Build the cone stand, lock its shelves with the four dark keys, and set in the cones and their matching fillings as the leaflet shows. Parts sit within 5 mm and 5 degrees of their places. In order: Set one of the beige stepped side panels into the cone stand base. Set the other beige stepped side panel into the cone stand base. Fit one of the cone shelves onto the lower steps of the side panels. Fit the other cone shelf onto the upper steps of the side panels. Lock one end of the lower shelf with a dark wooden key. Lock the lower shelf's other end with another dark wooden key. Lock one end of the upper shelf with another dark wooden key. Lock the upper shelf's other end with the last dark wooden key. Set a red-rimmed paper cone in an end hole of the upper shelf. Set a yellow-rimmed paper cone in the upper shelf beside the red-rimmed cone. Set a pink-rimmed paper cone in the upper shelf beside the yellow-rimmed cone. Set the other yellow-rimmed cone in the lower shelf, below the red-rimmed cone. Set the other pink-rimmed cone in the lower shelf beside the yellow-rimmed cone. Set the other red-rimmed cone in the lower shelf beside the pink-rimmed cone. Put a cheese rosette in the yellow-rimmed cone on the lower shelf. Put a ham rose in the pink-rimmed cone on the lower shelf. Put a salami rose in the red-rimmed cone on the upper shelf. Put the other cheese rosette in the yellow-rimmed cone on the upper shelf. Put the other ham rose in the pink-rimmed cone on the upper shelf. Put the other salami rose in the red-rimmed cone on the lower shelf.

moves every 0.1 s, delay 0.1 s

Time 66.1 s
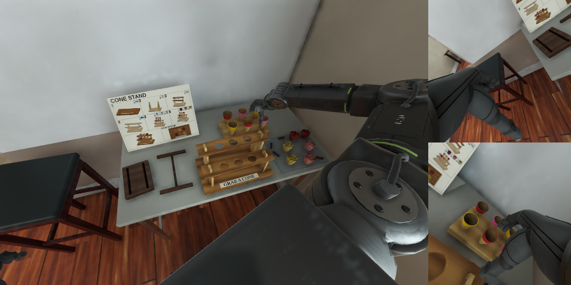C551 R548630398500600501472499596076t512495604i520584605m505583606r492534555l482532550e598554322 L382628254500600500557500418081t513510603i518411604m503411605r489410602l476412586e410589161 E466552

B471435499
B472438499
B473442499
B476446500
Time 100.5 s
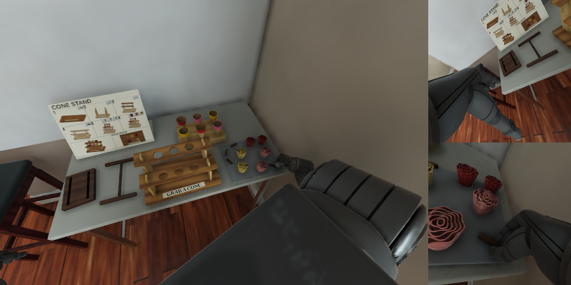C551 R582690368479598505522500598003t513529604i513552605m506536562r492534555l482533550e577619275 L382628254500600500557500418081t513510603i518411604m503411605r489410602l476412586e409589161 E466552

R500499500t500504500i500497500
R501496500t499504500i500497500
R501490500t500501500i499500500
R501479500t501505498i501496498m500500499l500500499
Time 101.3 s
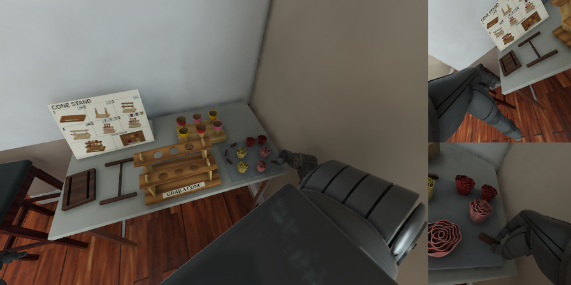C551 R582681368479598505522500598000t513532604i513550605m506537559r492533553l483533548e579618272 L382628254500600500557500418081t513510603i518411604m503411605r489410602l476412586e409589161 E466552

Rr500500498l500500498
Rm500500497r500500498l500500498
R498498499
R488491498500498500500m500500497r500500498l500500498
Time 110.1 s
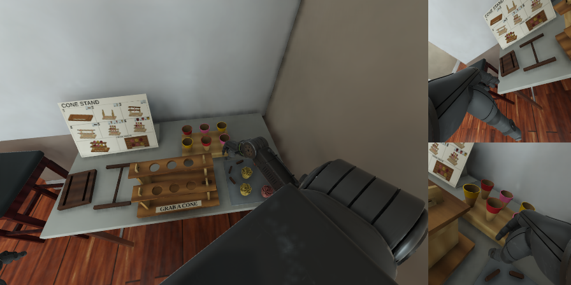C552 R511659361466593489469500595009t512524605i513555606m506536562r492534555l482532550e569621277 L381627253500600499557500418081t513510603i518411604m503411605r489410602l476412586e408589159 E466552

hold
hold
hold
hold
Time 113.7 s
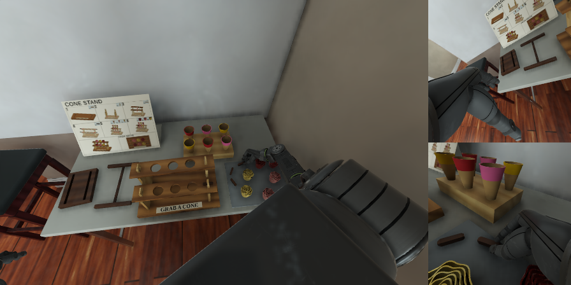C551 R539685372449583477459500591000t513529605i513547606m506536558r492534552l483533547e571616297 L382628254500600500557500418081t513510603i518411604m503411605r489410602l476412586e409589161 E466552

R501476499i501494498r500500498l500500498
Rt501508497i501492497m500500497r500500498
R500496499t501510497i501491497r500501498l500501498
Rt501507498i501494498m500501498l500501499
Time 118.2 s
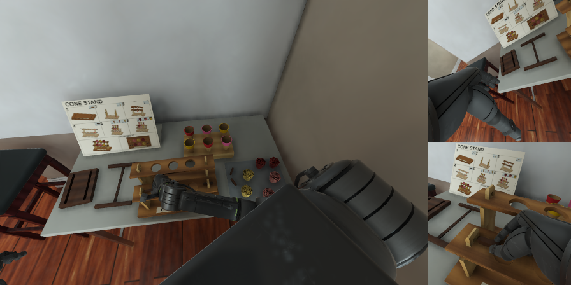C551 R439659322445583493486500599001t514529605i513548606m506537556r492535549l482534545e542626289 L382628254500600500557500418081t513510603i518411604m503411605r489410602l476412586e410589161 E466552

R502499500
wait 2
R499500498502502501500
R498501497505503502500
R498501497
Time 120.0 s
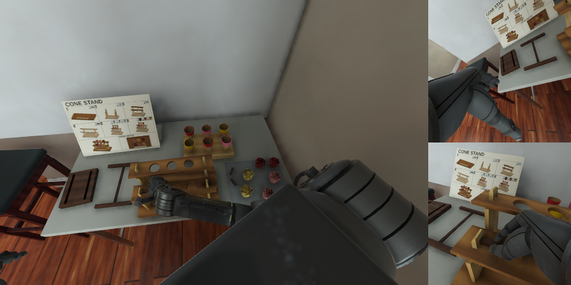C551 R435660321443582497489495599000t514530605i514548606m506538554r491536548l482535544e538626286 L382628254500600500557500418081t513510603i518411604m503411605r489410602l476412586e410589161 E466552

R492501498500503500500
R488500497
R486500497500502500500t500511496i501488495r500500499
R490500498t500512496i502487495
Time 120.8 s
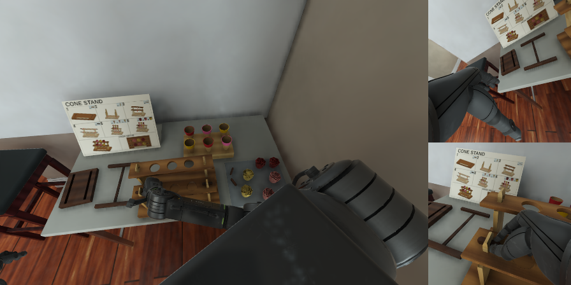C551 R430660320443582499491495600001t514530605i513549606m506538553r491536547l482535543e532626284 L382628254500600500557500418081t513510603i518411604m503411605r489410602l476412586e410589161 E466552

Rt500498500i500501499
Rt500497500i500501499
R501500500t499496500i499503499
Rt499491500i499507500m500500502r500500501l500499501
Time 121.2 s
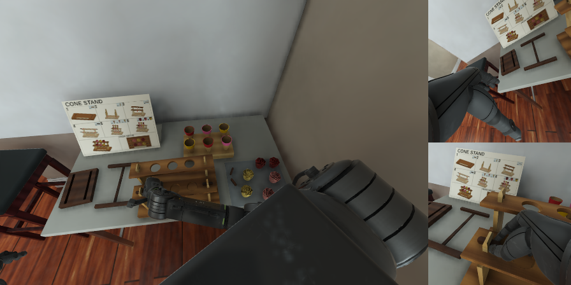C551 R430660320443582499492495600003t515528604i513551605m506538553r491536548l482535543e533626284 L382628254500600500557500418081t513510603i518411604m503411605r489410602l476412586e410589161 E466552

Rt498491500m500499506r500497503l501498503
Rt498491500i500503500m500499504r500498504l500499503
Rt497493500m500498504r500499502l500499504
Rt497494500m499499503r500500502l500499503
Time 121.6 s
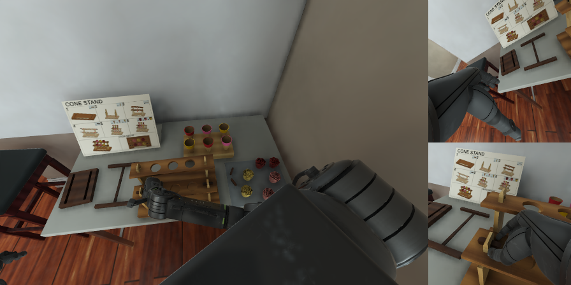C551 R430660320443582499492495600012t514521604i513556605m506536558r491534551l482534547e532626284 L382628254500600500557500418081t513510603i518411604m503411605r489410602l476412586e410589161 E466552

Rr500500502
Rt497496501m500500502l501499502
Rt497497501r500500502l501500501
Rm500501502l501500501
Rt497498501r500500502l500500501
R503492500
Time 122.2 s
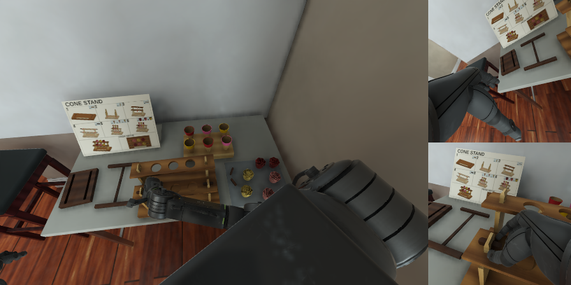C551 R430659320443582499492495600013t513520604i513556605m505536561r492534555l482533550e532626284 L382628254500600500557500418081t513510603i518411604m503411605r489410602l476412586e410589161 E466552

R505479500t497497501m500501501e503500505
R509464503500496500500t500502500i500499500e509498513
R514456506500489499500t502509499i501494499m500500499r500500499l500500499e516496525
R522456510500483498500t502504499i500499500m500500501r500500501l501500500e526492535
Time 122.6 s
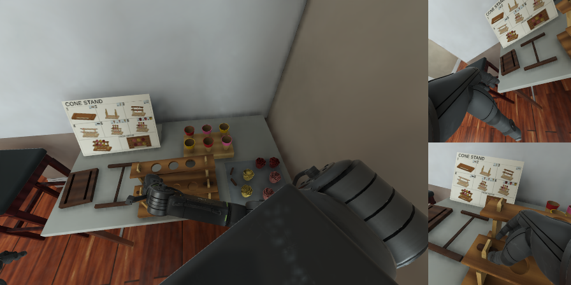C551 R434648321444583495485495599009t512523605i513553605m505536562r492534555l482533550e536626288 L382628254500600500557500418081t513510603i518411604m503411605r489410602l476412586e410589161 E466552

R532463514500480498500t501506499i500496499m499500500r500500499l500500499e536488541
R540473518500479498500t500499500i499502500m500500501r500500501l501500500
R546483520500478497500
R548490521500478497500
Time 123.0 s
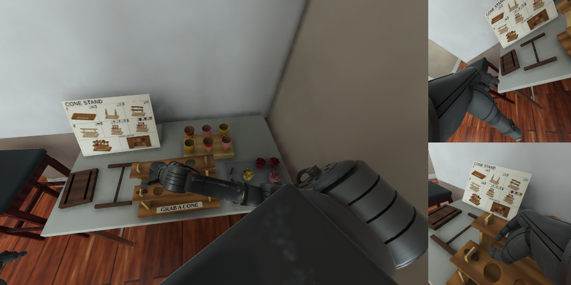C551 R447639327450585482461496592009t512524604i513554605m505536563r492534556l483533550e550621301 L382628254500600500557500418081t513510603i518411604m503411605r489410602l476412586e410589161 E466552

R549493521500479497500
R539495517500483498500
R524497511
R510498504
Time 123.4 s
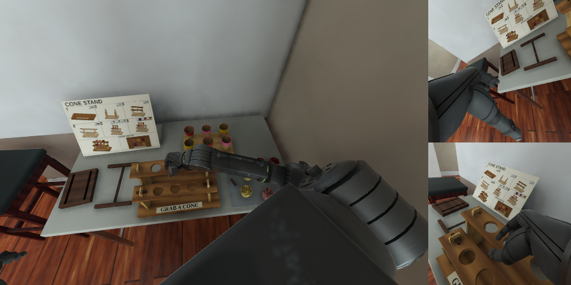C551 R458638332456586474445497583010t512523604i513555605m505536563r492534556l483533550e565611311 L382628254500600500557500418081t513510603i518411604m503411605r489410602l476412586e409589161 E466552

hold
hold
hold
hold
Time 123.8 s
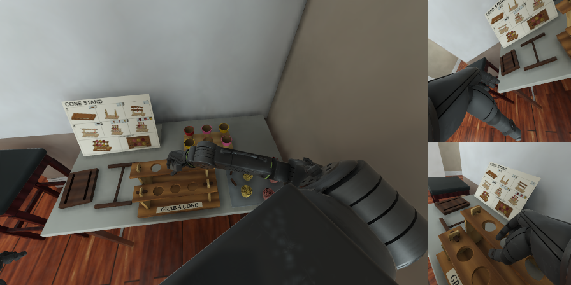C551 R459638332456586474445497583010t512523604i513555605m505536563r492534556l483533550e566611312 L382628254500600500557500418081t513510603i518411604m503411605r489410602l476412586e410589161 E466552

B501501498
B506504489
B515509473
B526514456
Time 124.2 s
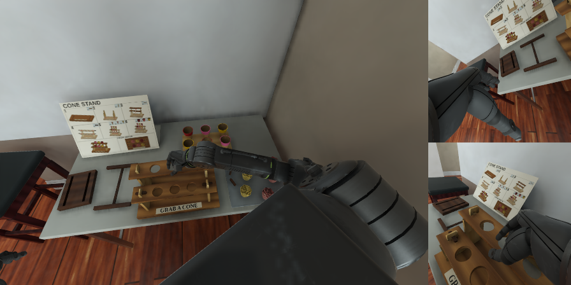C551 R458637332456586474445497583010t512523604i513555605m505536563r492534556l483533550e564611313 L381628254500600500557500418081t513510603i518411604m503411605r489410602l476412586e408590162 E466552

B534519442
B539521435
B539522433
B537520437
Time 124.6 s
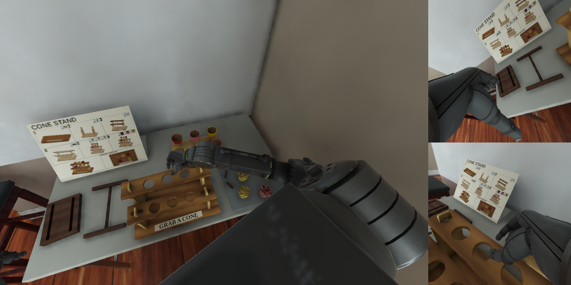C551 R459638332456586474445497583010t512523604i513555605m505536563r492534556l483533550e567611312 L382628254500600500557500418081t513510603i518411604m503411605r489410602l476412586e411589161 E466552

B531517447
B522512462
B511507479
hold
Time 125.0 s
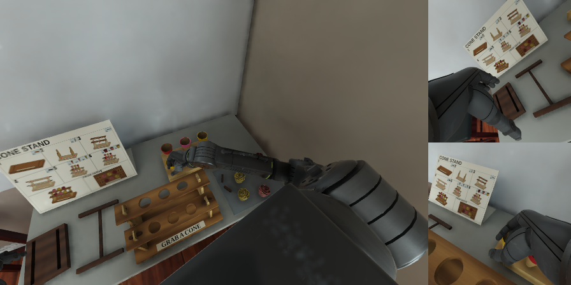C552 R460638331456586474445497583010t512523604i513555605m505536563r492534556l483533550e568611311 L383628253500600500557499418081t513510603i518411604m503411605r489410602l476412586e412589159 E466552

hold
hold
hold
hold
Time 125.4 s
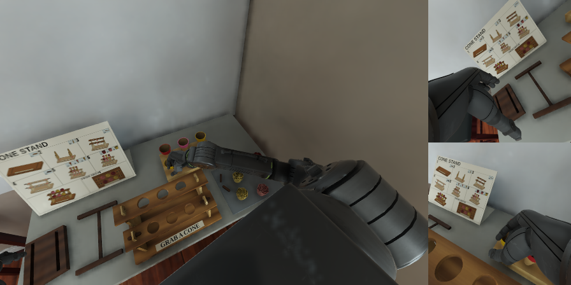C551 R458638332456586474445497583010t512523604i513555605m505536563r492534556l483533550e565611313 L382628254500600500557500418081t513510603i518411604m503411605r489410602l476412586e409589161 E466552

R507508511500494499500
R516515520501488499500
R526522531501483498500
R530525537501480498500
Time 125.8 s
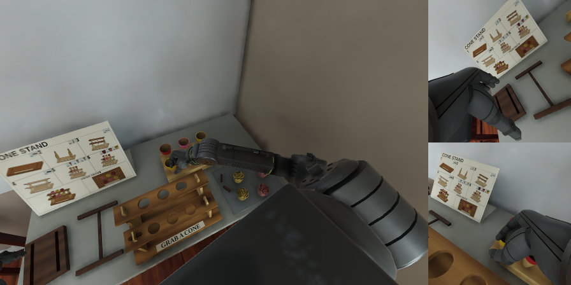C551 R464644338462587468433498574010t512523604i513555605m505536563r492534556l483533550e570606317 L382628254500600500557500418081t513510603i518411604m503411605r489410602l476412586e410589161 E466552

R533527540501479498500
R534529540502479498500
R538529535502479498500
R541529527502478498500
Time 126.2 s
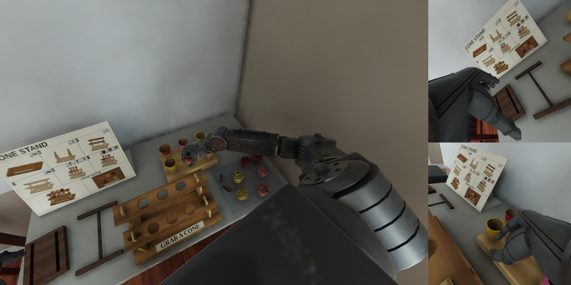C551 R476654351474588461417499555010t512523604i513555605m505536563r492534556l483533550e572595324 L382628254500600500557500418081t513510603i518411604m503411605r489410602l476412586e410589161 E466552

R545529518502478499500
R547529509502477499500
R548530502503477499500
R548530498503477498500
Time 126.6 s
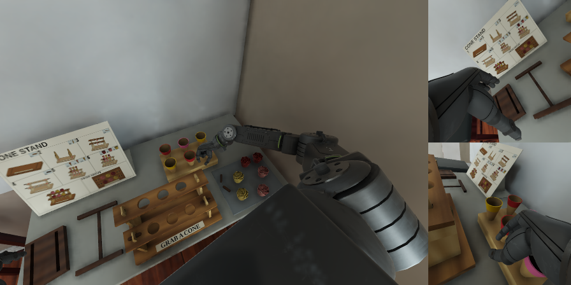C551 R493665355485590458405499531010t512523604i513555605m505536563r492534556l483533550e573596324 L382628254500600500557500418081t513510603i518411604m503411605r489410602l476412586e410589161 E466552

R546533496503478498500
R541534495503479499500
R532535496502482499500
R521533497502486499500
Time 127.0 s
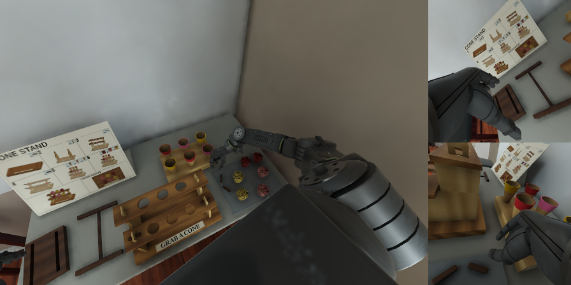C551 R506676354496591459400500508010t512523604i513555605m505536563r492534556l483533550e571599322 L382628254500600500557500418081t513510603i518411604m503411605r489410602l476412586e410589161 E466552

R512523498
hold
hold
hold
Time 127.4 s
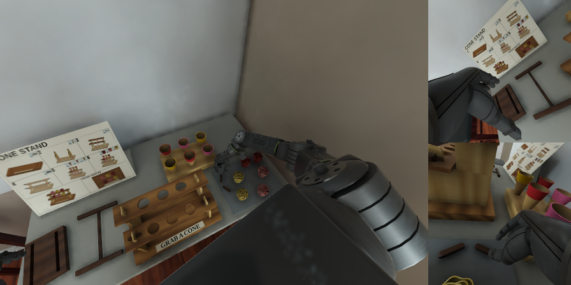C551 R508681353499591459400500504010t512523604i513555605m505536563r492534556l483533550e567602322 L382628254500600500557500418081t513510603i518411604m503411605r489410602l476412586e410589161 E466552

hold
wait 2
R499500499
hold
hold
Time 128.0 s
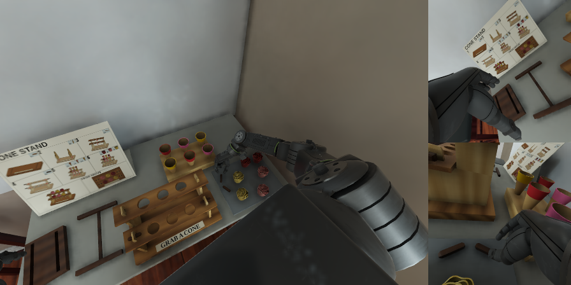C551 R508681353499591459400500504010t512523604i513555605m505536563r492534556l483533550e567602322 L382628254500600500557500418081t513510603i518411604m503411605r489410602l476412586e410589161 E466552

hold
R501510498
R502519498500499501500
R502524498
R501520499t500503500i500499500
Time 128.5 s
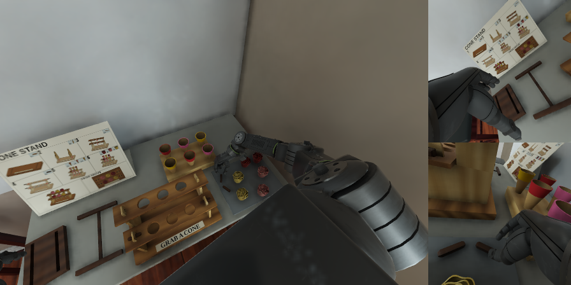C551 R508685353498591459400500503010t512523604i513555605m505536563r492534556l483533550e563605321 L382628254500600500557500418081t513510603i518411604m503411605r489410602l476412586e410589161 E466552

R501512499t500505500i500497500
R501505499
Rt500505500i500497500
Rt500504500i500496500
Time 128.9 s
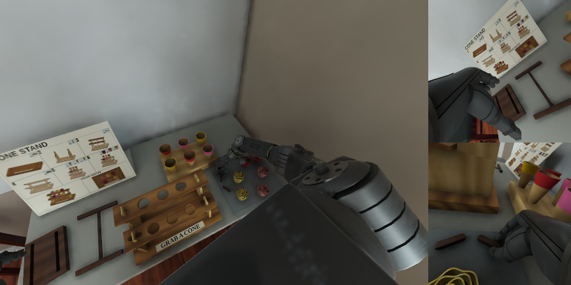C551 R509689353498591459400499503005t512527604i513552605m505536563r492534556l483533550e560606321 L382628254500600500557500418081t513510603i518411604m503411605r489410602l476412586e410589161 E466552

Rt500504500
R500499499t500505500i501496500
R500496500t500503499i500498499
R500490499t500507498i501494498m500500498r500500498l500500499
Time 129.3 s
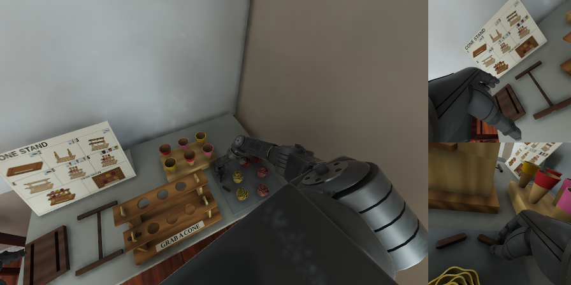C551 R508689353499591459400500503000t513530605i513550606m505536563r492534556l483533550e560606321 L382628254500600500557500418081t513510603i518411604m503411605r489410602l476412586e410589161 E466552

R501479499t501508497i501492497m500500497l500500498
R501471499t501504498i501496498r500500497
R501476499t501504498i501495498m500500497l500500498
Rt501506498i501494498m500500497r500500498l500500498
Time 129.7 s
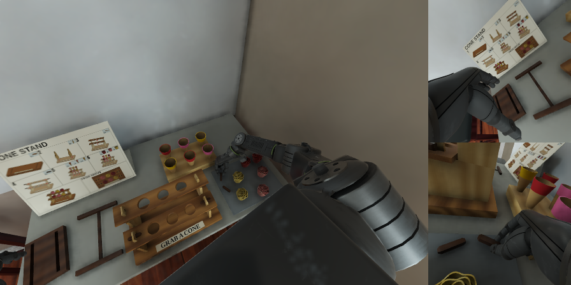C551 R508681353499592460400500503000t513531604i513549605m505537560r492533553l482533548e567602321 L382628254500600500557500418081t513510603i518411604m503411605r489410602l476412586e410589161 E466552

Rt500505498i500496499r500500498
Rt500504499m500500497r500500498l500501498
R500499499r500501498
Rm500500499
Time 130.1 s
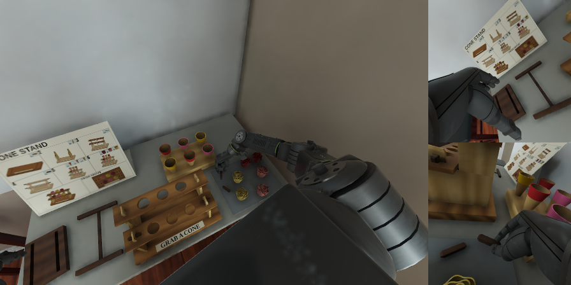C551 R508680353499591459400500503000t513531604i513550605m506537556r492533551l482533546e568602321 L382628254500600500557500418081t513510603i518411604m503411605r489410602l476412586e410589161 E466552

Rr500501499
hold
hold
Re500495505
Re500489511
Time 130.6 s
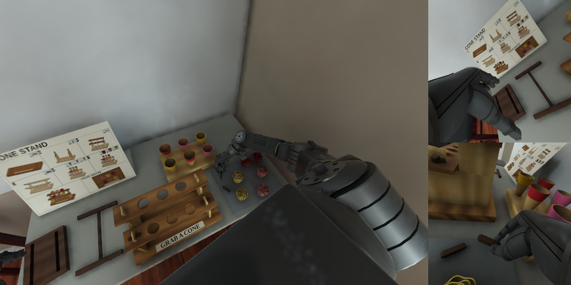C551 R508680353498591459400500503000t513530604i513550605m506537556r492535550l482534545e568602322 L382628254500600500557500418081t513510603i518411604m503411605r489410602l476412586e410589161 E466552

Re500483515
Re499482516
Re498482516
Re496482516
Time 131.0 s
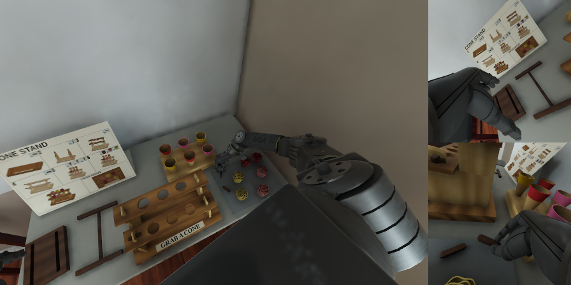C551 R508681353499591459400500503000t513530604i513550605m506537556r492535550l482534545e568596327 L382628254500600500557500418081t513510603i518411604m503411605r489410602l476412586e410589161 E466552

Re495483516
Re493483515
Re492485514
hold
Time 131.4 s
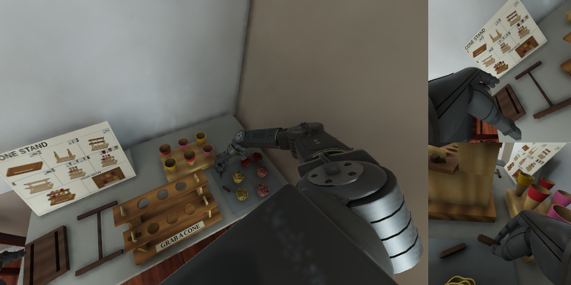C551 R508680353498591459400500503000t513530604i513550605m506537556r492535550l482534545e566590332 L382628254500600500557500418081t513510603i518411604m503411605r489410602l476412586e410589161 E466552

hold
hold
hold
R501485499
